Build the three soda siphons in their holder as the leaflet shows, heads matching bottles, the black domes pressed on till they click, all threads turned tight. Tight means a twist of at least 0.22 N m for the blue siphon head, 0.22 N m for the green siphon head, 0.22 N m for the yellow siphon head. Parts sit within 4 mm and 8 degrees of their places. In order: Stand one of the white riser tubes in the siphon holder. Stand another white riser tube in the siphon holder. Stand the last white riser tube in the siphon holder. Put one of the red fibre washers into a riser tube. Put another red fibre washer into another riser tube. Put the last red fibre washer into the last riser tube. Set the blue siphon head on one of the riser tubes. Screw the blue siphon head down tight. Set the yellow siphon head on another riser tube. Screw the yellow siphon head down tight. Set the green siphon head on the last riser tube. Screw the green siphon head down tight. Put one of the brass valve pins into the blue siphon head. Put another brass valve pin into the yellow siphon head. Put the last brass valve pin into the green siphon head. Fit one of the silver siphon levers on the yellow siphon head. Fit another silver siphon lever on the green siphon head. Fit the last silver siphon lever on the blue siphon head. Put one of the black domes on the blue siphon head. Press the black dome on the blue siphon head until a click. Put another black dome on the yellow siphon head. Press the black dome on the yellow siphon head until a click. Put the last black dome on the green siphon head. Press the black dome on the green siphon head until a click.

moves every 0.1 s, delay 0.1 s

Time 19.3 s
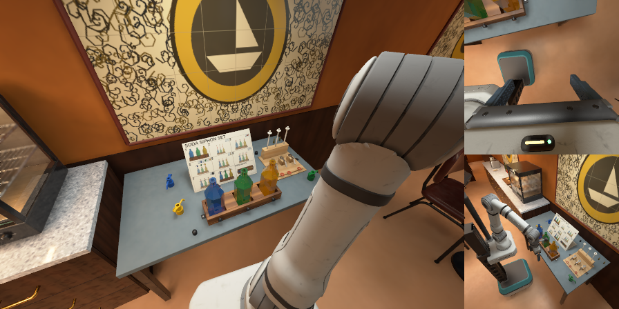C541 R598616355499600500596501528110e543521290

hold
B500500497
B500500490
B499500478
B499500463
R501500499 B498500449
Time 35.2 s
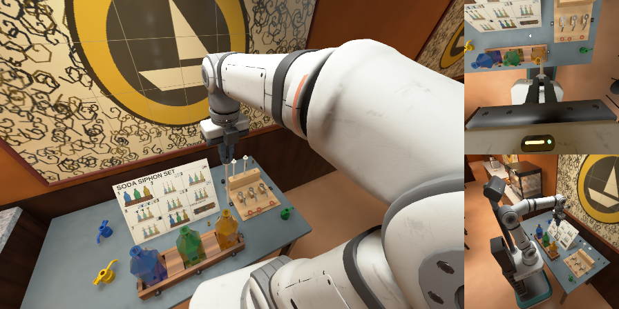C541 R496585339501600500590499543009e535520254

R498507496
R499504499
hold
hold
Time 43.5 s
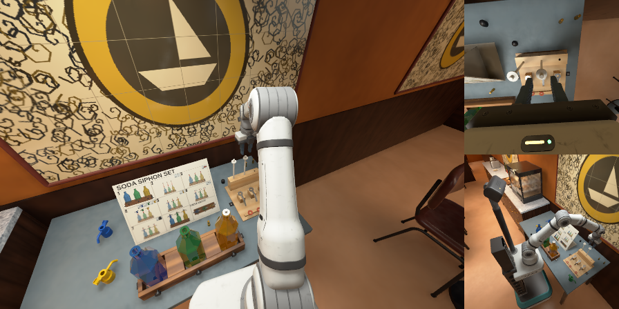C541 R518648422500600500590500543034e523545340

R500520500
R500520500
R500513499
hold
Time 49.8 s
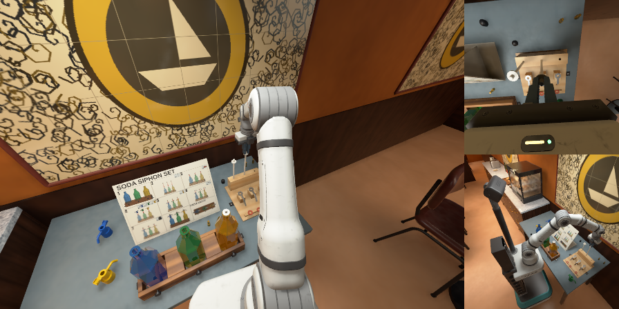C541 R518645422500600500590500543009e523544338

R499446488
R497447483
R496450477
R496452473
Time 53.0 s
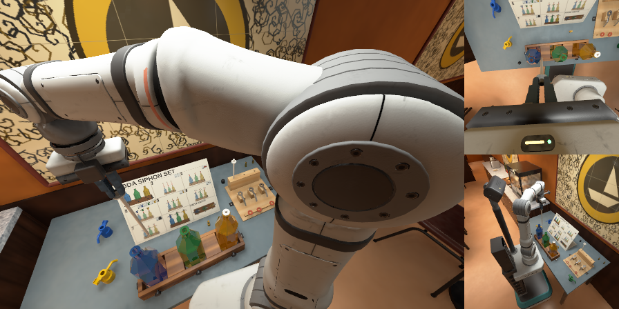C541 R433584308501600500591499542009e519519274

R484507486
R491509492
R497507497
R499504499500499501500
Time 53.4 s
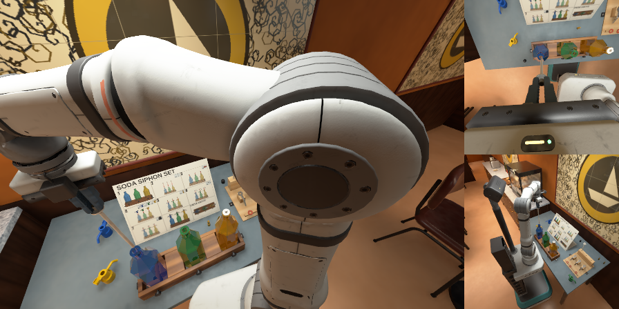C541 R426587301501600500591499542009e514519275

hold
hold
hold
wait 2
R501506500
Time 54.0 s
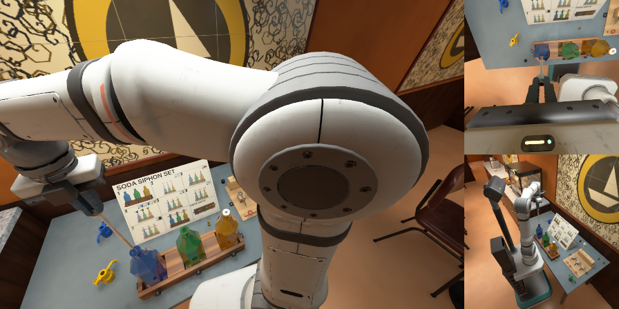C541 R425588300500600500590500543009e514519275

R501511499
R501514499
R501515500
R500519500
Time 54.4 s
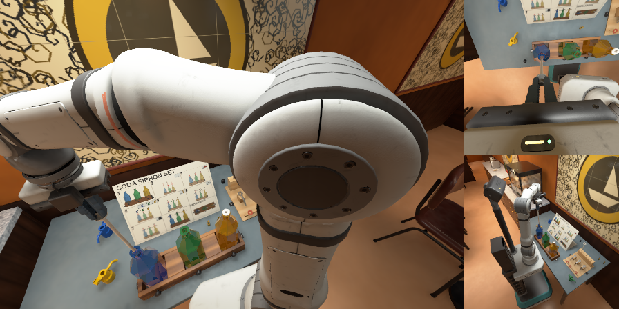C541 R426592300500600500590500543009e514519275

R500523500
R500532500
R500540501
R499545501
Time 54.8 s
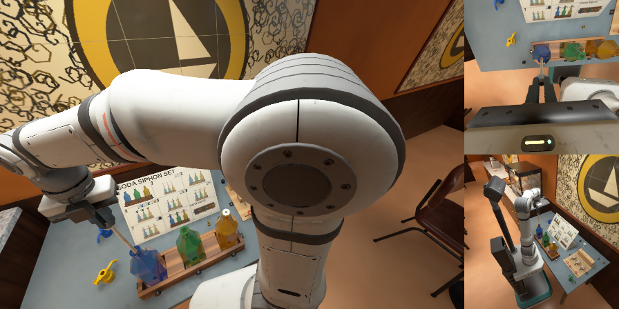C541 R426604300500600500590500543009e512520276

R499547501
R500547501
R500546501
R499542501
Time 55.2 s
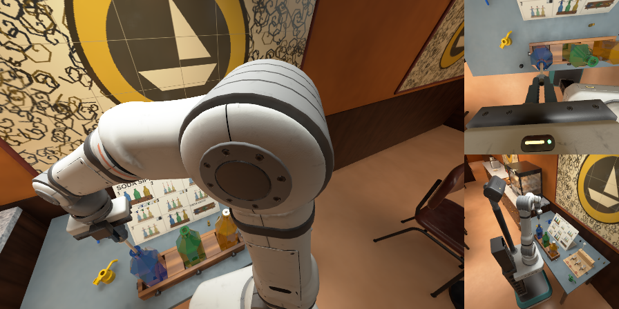C541 R426621301500600500590500543009e506521278

R500536500
R500526500
R500518500
R500510500
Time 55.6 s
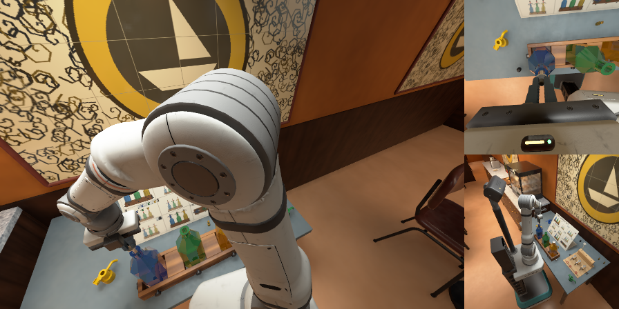C541 R425638301500600500590500543009e498523280

R500504500
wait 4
R500500500
hold
hold
hold
R500502500
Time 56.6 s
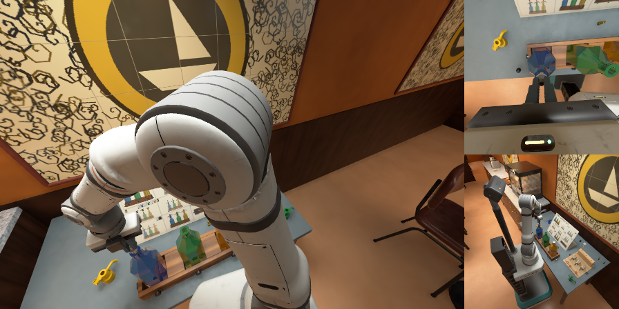C541 R426640301500600500590500543009e496524280

R500504500
R500505500
R500504500
R500504500
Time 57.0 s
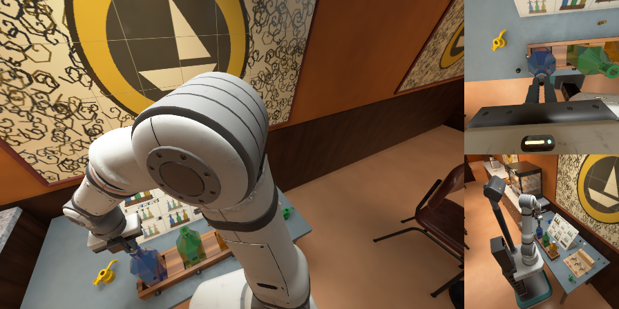C541 R426641301500600500590500543009e495524281

R500505500
R500505500
R500505500
R500505500
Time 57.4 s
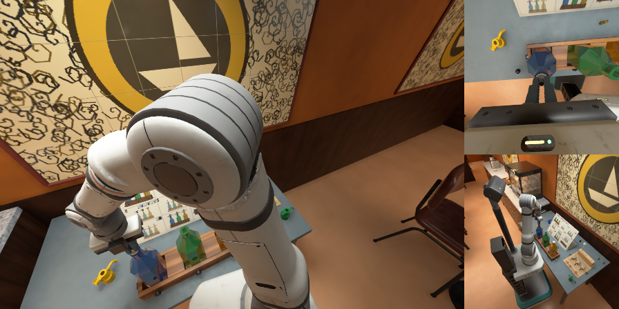C541 R425643301500600500590500543009e494524281

R500505500
R500505500
R501505500
R500500500
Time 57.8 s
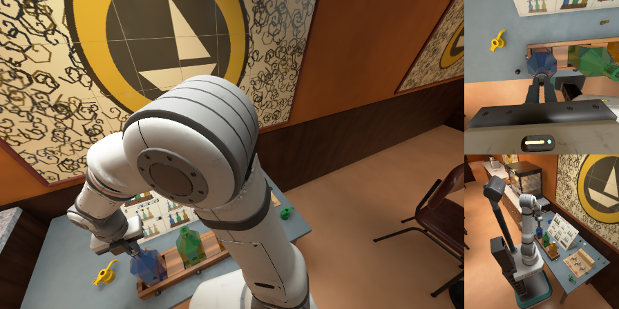C541 R425645301500600500590500543009e493525281

hold
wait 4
R501500500500500500515
hold
hold
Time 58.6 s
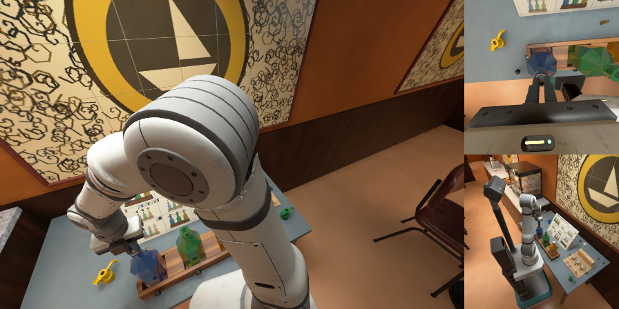C541 R425644301500600500590500543009e493525281

hold
hold
hold
R500498500
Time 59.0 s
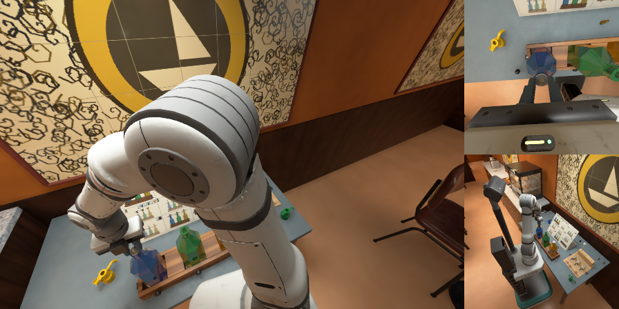C541 R426645301500600500590500543024e493525281

R500491500
R501484501500500500510
R504479505
R508479513
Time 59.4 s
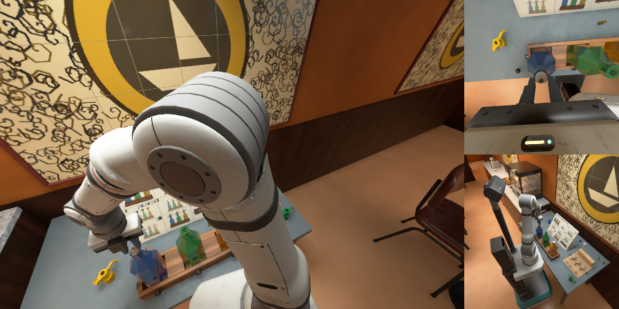C541 R426640301500600500590500543024e496524281

R515484523
R522490533
R529492541
R532492546
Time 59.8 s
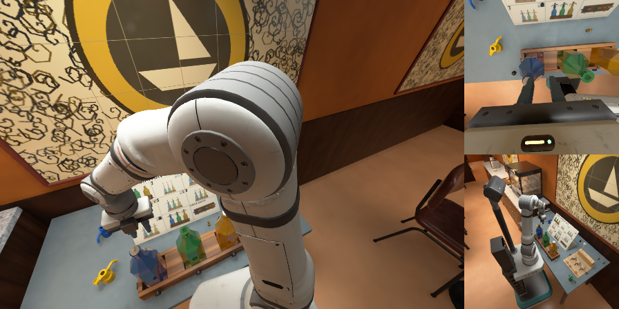C541 R433634312500600500590500543033e502522282

R533492547
R533493548
R533495548
R533496548
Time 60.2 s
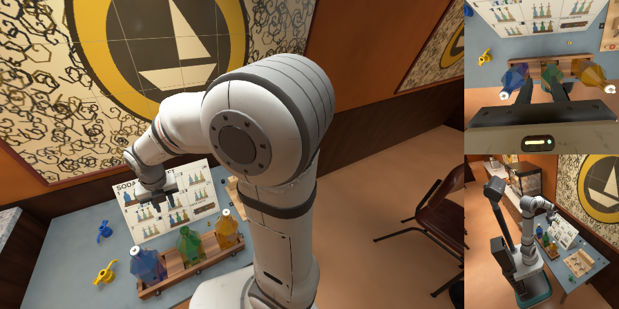C541 R447631332499600499590501543034e509521285

R533498548
R533500548
R533502548
R533503549
